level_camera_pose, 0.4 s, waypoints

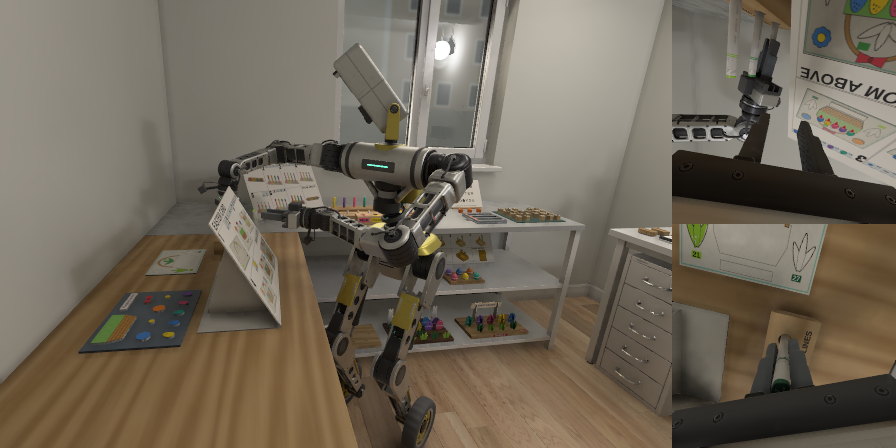R -387 402 1241, -11 99 -9, -59 0 81, 13. L -212 318 1144, -97 0 26, -26 0 -97, 34. Base. Camera 495, 1 29 96, 100 -4 0
R403600560489599491441500581013 L447580536403500526474500403034 B500500500

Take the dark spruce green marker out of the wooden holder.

R403598560489599491441500580000
